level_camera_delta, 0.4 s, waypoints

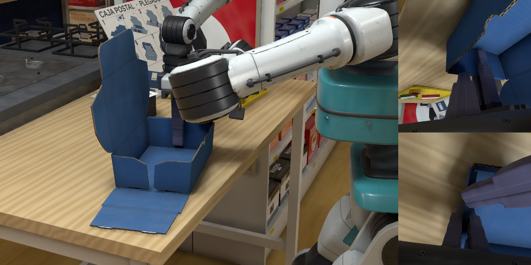R -51 507 1266, -1 100 1, -21 0 -98, 9. L -1 443 1249, -32 67 67, -91 -1 -42, 0. Base. Camera 533, 0 36 93, 100 1 0

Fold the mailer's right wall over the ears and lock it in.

R500496496499499499546 L498514498493499496500 B500500500
